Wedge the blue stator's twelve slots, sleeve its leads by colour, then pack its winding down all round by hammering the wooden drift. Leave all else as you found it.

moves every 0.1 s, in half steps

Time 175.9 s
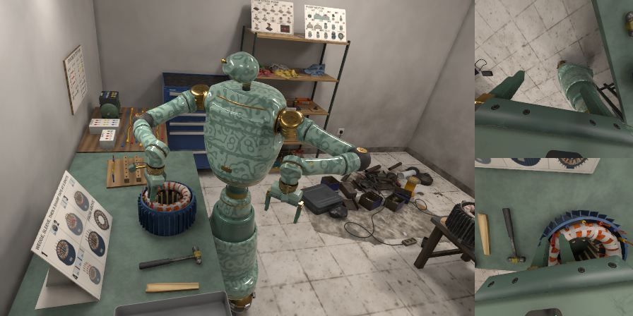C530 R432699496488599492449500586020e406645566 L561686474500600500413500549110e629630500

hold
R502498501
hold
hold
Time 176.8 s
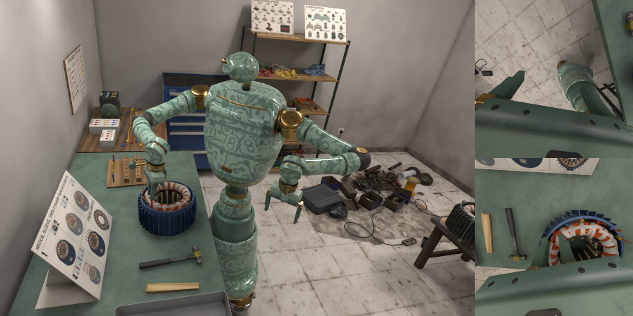C530 R432694496488599492448501586020e405642566 L561686474500600500413500549110e629630500

R481464553
R468478584
R457492610
R452502621502502501500
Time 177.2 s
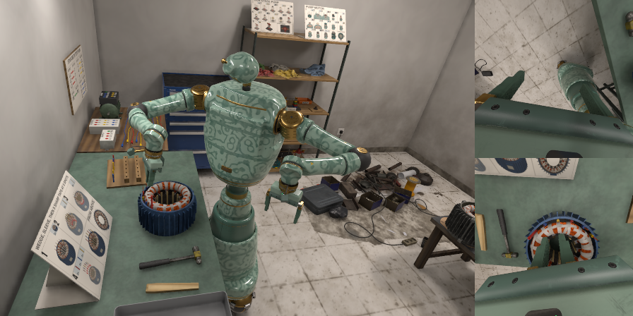C530 R426689512488599491448501586020e396638580 L561686474500600500413500549110e629630500

R447508621503504499500e461500620
R439512615503504499500
R431518608
R421526601502504501500
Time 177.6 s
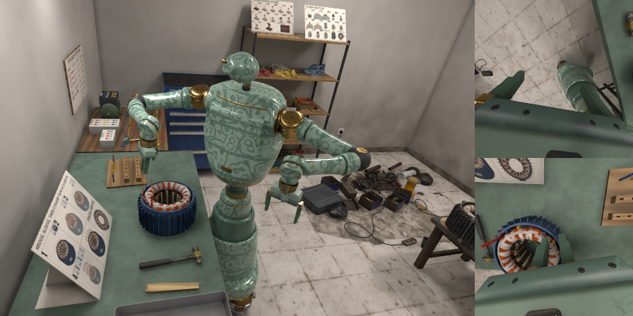C530 R413691536488599492450501587020e389638607 L561686474500600500413500549110e629630500

R416532594
R410536583
R405540574500502500500
R402542571499504502500
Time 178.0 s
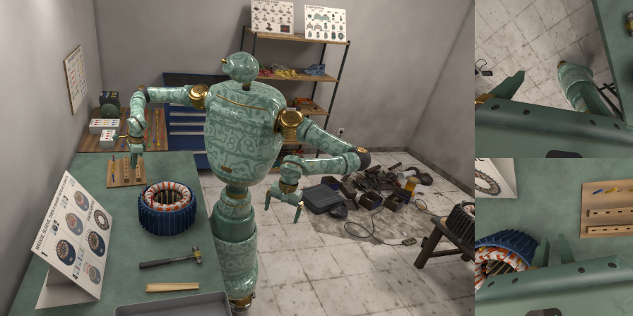C530 R396698552488599493452500588020e390633630 L561686474500600500413500549110e629630500

R402542571499504502500
R402542571
R403546569500502500500
R412558562
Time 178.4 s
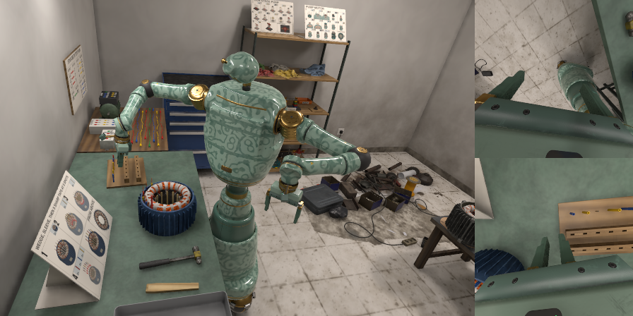C530 R372709569488599493454501589020e393629640 L561686474500600500413500549110e629630500

R425570552501502503500
R453574532
R484568513
R499542502
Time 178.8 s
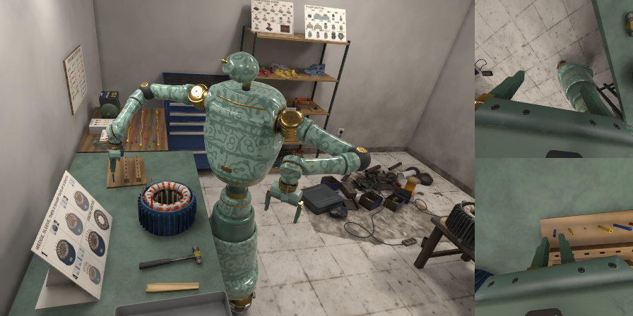C530 R361724577487599494455500589020e393632639 L561686474500600500413500549110e629630500

hold
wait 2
R500500500
hold
hold
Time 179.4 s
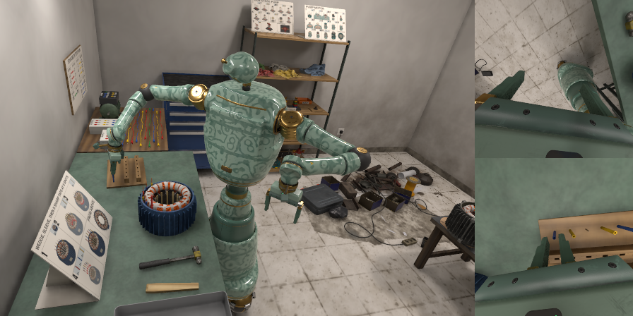C530 R361726577487599493455500589020e393633638 L561686474500600500413500549110e629630500

hold
R498512499
R496526498
R498532499
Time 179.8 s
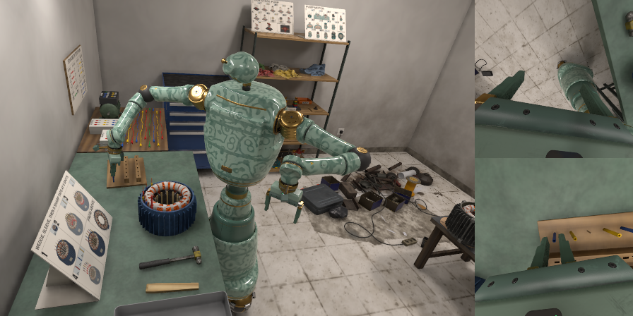C530 R361730577487599494455500589020e393635637 L561686474500600500413500549110e629630500

R500526500498500499500
R500514500
hold
hold
hold
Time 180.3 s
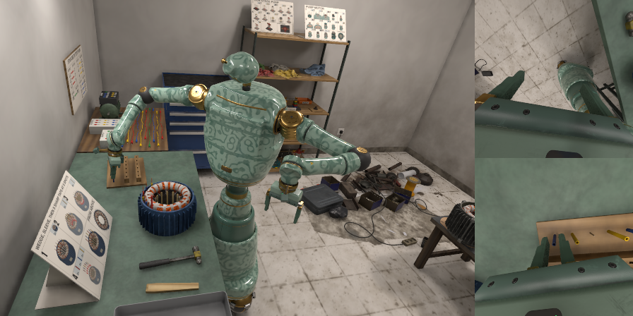C530 R361732577487599493455501589020e393637636 L561686474500600500413500549110e629630500

R500500500500500500480
hold
hold
hold
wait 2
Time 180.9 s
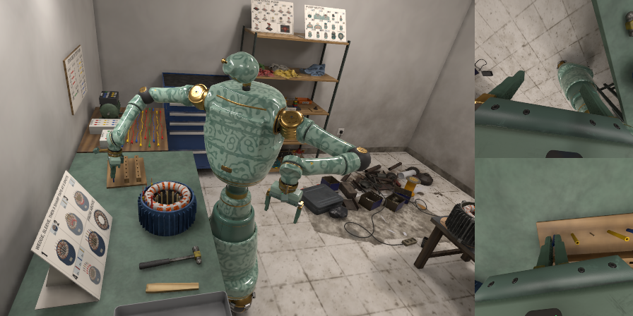C530 R361733577487599493455501589006e393637636 L561686474500600500413500549110e629630500

R501488503
R501478503
R500466500
R503454499
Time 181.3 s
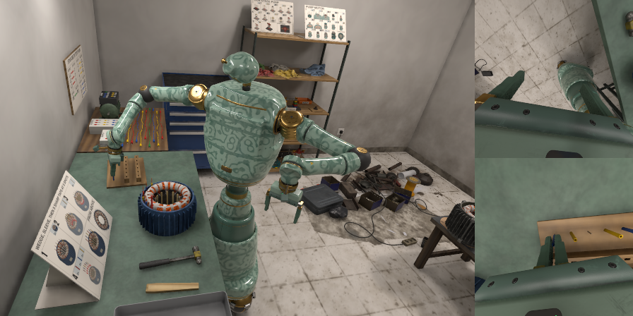C530 R361728577487599493455501589006e393635637 L561686474500600500413500549110e629630500

R509434493
R522418485
R546418470
R567428455
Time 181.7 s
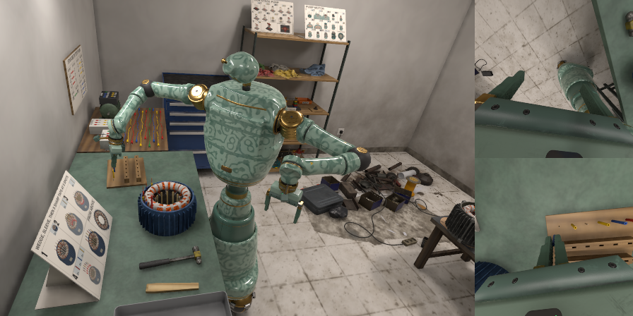C530 R366713573487599492455501589006e393629641 L561686474500600500413500549110e629630500

R580438445
R588446442501500498500
R589450441
R589450441e487518451
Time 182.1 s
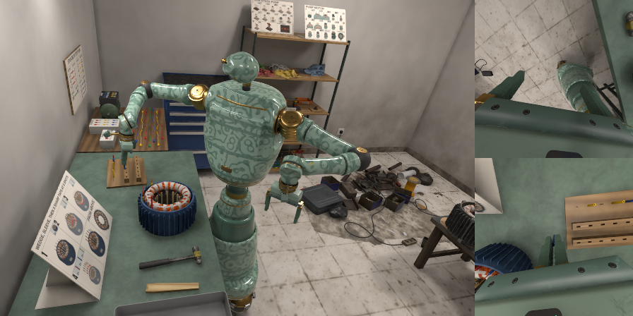C530 R384700561487599493455500589006e392630637 L561686474500600500413500549110e629630500

R588452438e485516435
R585454434
R580458426
R576464420
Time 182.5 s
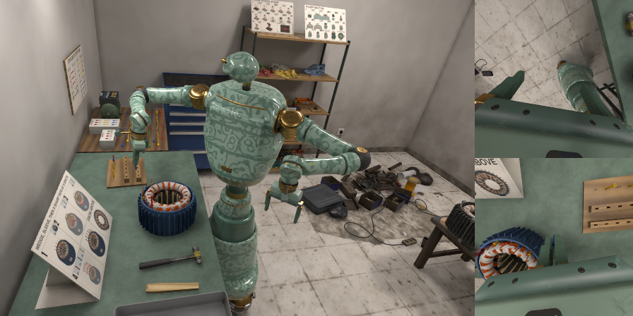C530 R402690547487599493455500589006e389634621 L561686474500600500413500549110e629630500

R569472412
R561478404500500500500
R554486397
R547492392
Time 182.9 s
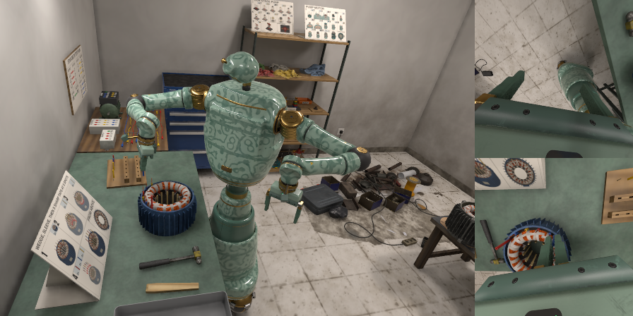C530 R415685527487599494455500589006e390637596 L561686474500600500413500549110e629630500

R543498392
R538502397
R530512417
R519518441
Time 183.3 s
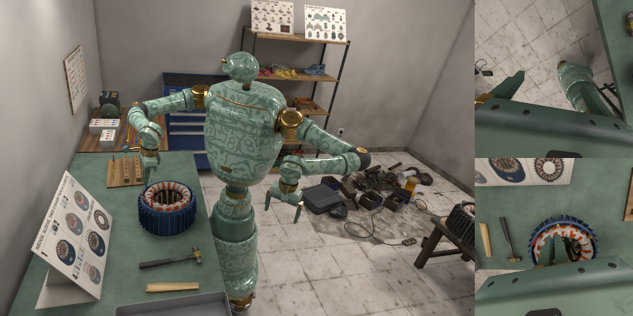C530 R424686505487599494455499589006e399638574 L561686474500600500413500549110e629630500

R508514471
R501506492
hold
hold
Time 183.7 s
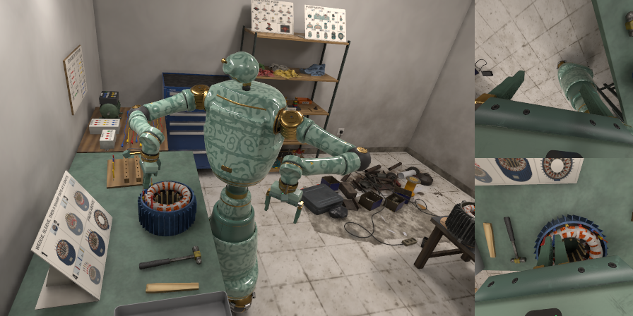C530 R425688502487599493455500589006e401639571 L561686474500600500413500549110e629630500

hold
R496506498
R494512498
R496512498
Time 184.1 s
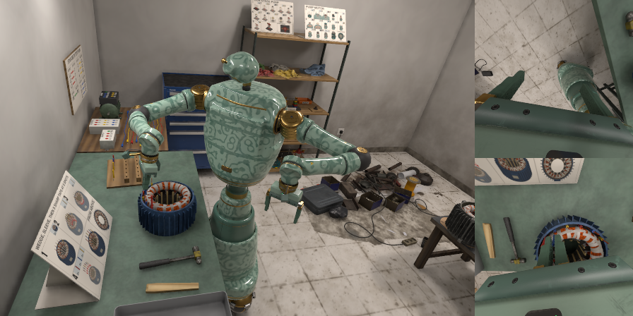C530 R425689501487599493455500589006e401640571 L561686474500600500413500549110e629630500

R498508499
R500508500
R502512501
R501522503
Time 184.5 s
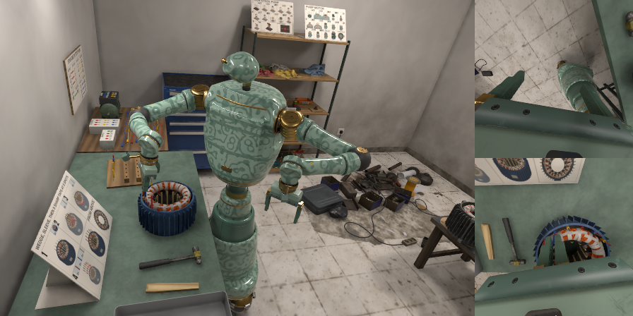C530 R425691501487599493455500589006e401641571 L561686474500600500413500549110e629630500

R499530502499500502500
R499530502
R500526500
R500518500
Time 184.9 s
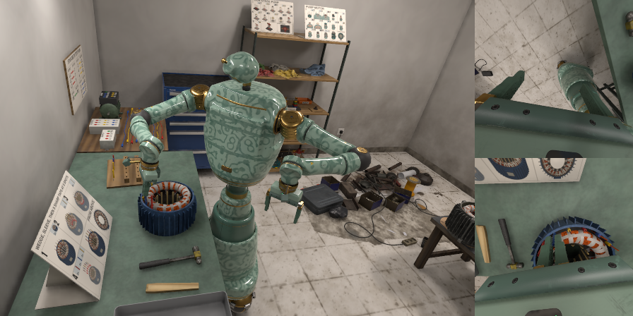C530 R424698501486599493455500589006e402645572 L561686474500600500413500549110e629630500

hold
hold
hold
R502502501502500501514
hold
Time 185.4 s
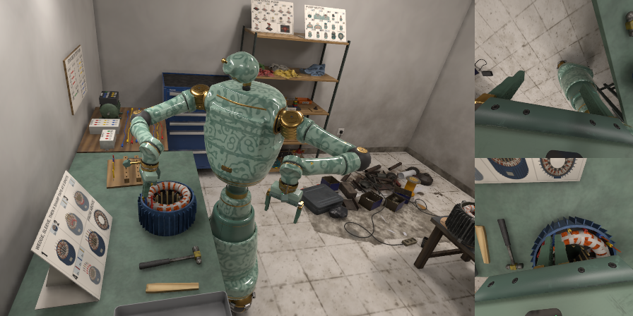C530 R424698501486599493455500589006e402645571 L561686474500600500413500549110e629630500

R499502502500500500500
R499500502
hold
hold
